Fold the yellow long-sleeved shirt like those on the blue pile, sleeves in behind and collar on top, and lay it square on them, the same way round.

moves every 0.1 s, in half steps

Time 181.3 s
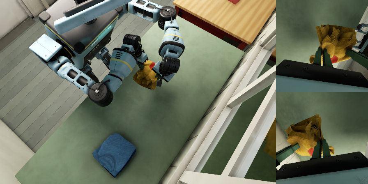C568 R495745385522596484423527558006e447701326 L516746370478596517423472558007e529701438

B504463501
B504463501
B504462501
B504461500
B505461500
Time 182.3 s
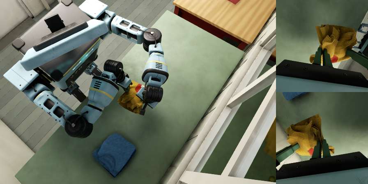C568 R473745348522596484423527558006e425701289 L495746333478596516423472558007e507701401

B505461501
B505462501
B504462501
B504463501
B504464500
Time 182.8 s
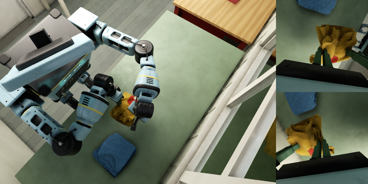C568 R463745330522596484423527557006e415701270 L484746315478596516423472557007e497701383

B504464500
B504465501
B504467501
B504468500
B503470500
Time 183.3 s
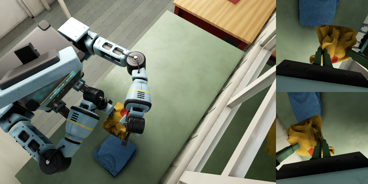C568 R453745314522596484423527557006e406701254 L475746298478596516423472557007e487701366

B503471501
B503473501
B503475500
B503476500
B503478500
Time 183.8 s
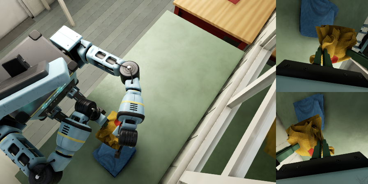C568 R446745301522596484423527557006e399701241 L468746286478596516423472557007e480701354

B502480500
B502482500
B502484501
B502486501
B501488500
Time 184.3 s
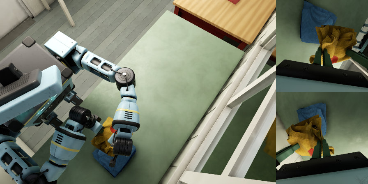C568 R441745292522596484422527557006e394701233 L463746277478596516423472557007e475701345

B501490500
B501493500
B501495500
B500497500
hold
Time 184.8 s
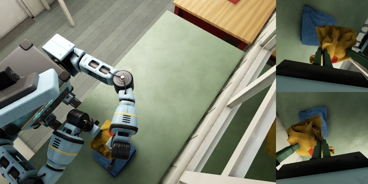C568 R440745289522596484422527557006e392701229 L462746274478596516423472557007e473701342

hold
hold
hold
hold
hold
hold
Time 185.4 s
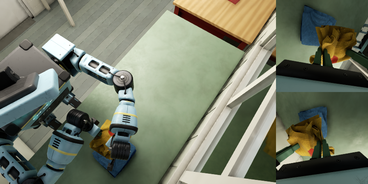C568 R440745289522596484422527557006e392701229 L461746274478596516423472557007e473701342

hold
R503502497 L502502496
R506504492500502500500 L504504491
R507508488 L507506488500502500500
R508510486500502500500 L508508486
R510510487500502500500 L507510483500504500500
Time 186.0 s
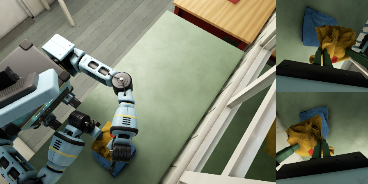C568 R441747287522596484423527558006e392702228 L463747272478596516423472558007e472701340

R511512485500502500500 L508512482
R511514483500504500500 L509514482500502500500
R511516483 L508518480500504500500
R509518484500504500500 L508518482
R507520483 L506520481500504500500
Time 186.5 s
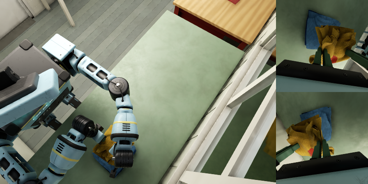C568 R444751283521596483425527560006e390704227 L465751267478596517425472560007e468703334

R505522487501504498500 L505520483
R505522489 L502522486500504500500
R502524490500502500500 L501524487
R502526490 L500528489
R499530491500502500500 L499530491501502498500
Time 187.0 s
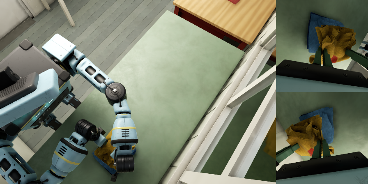C568 R445758279521596483426527562006e389708225 L466758263478596518427472562007e465706329

R499530493 L499528491
R496528494 L498528490498502499500
R496526494 L497528492
R495524491500502500500 L494524493
R493522491 L493522491
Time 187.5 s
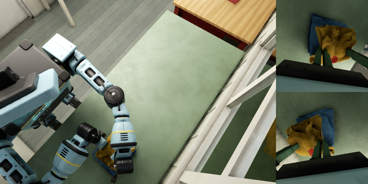C568 R444765277521596483427527563006e387713224 L465766260479596518427473563007e462710327

R492520492 L493522491
R494518493 L495520491
R494516493 L494516493
R494514493e494500493 L494514493
R496512494 L494512493
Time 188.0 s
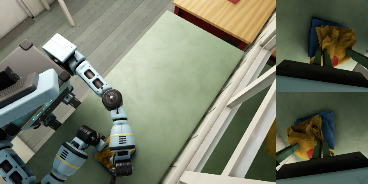C568 R442770275521596483427527563006e385715222 L463771258479596518427473563007e460712324

R496508494 L496510494
hold
hold
hold
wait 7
R500502500
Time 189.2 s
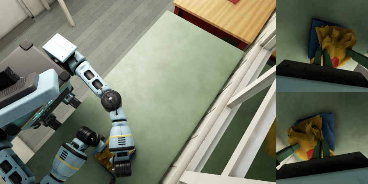C568 R442771274521596483427527563006e385715221 L463772257479596518427473563007e459713323

R500504500 L498504499
R498508499 L498508499
R498510499 L498510499502500501500
R499512497 L499510497
R499512497 L499510497
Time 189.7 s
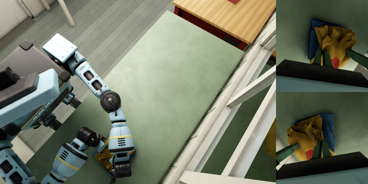C568 R442774274521596483427527563006e384716221 L462774257479596518427472563007e457714322

R498510499 L498510499
R498510499 L498512499
R499512497 L498512499
R499512497 L498512499
R500510500 L500510500
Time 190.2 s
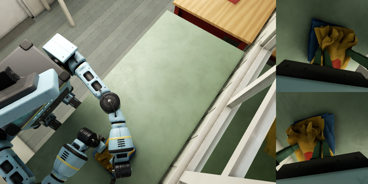C568 R441777274521596483427527563006e384718221 L462777257479596518427472563007e457716322

R500510500 L500510500499500502500
R500512500 L500512500
R501514498 L498512499
R500498500 L500498500
hold
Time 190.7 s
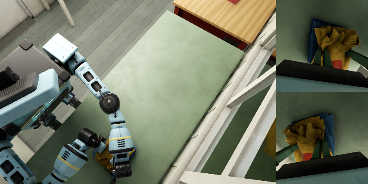C568 R441779274521596483427527563006e384719221 L462779257478596518427472563007e456717321

hold
L500502500
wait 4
L501500498
R497498501500500500506 L501500498500500500505
L503498497
